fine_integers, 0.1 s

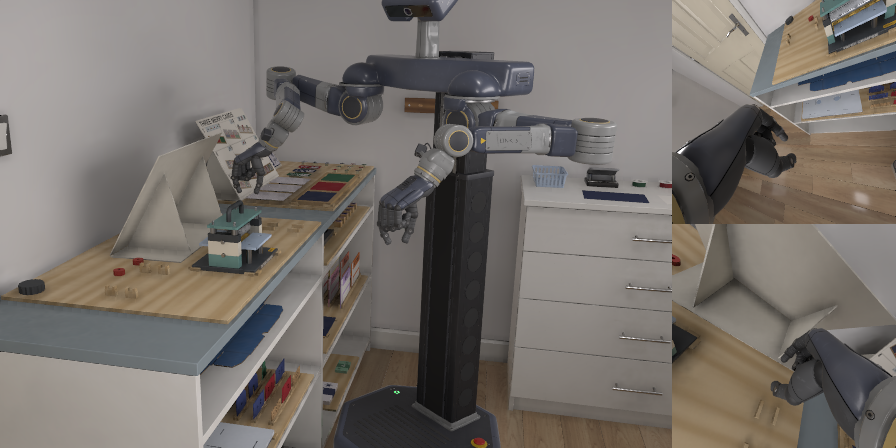R 400 -313 135, 1 0 -100, 63 -77 1, 21, tips 15 22 124, 15 72 125, 6 43 74, -10 40 66, -22 39 60. L 386 299 143, 0 0 -100, -94 34 0, 12, tips 15 -28 124, 15 -66 125, 6 -44 74, -10 -40 66, -22 -39 59. Base. Camera 1334 1346 569, -58 -77 -27, -80 60 1
40012,-31323,13535,29516,10562,175,2052,1460,2197,12406,1531,7177,12548,644,4322,7424,-1017,4019,6582,-2164,3895,5969,38638,29940,14333,18058,-25701,-73,1222,1519,-2766,12440,1520,-6608,12550,631,-4368,7388,-1010,-4001,6580,-2167,-3867,5936,0,0,0

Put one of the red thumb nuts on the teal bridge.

36972,-35552,10793,29443,10675,47,2079,1472,2173,12408,1520,7223,12547,649,4366,7367,-1023,4034,6502,-2140,3890,5974,38683,29937,14322,18062,-25702,-89,1238,1531,-2756,12442,1508,-6574,12542,620,-4391,7386,-1022,-4070,6492,-2139,-3861,5942,11,6,-1
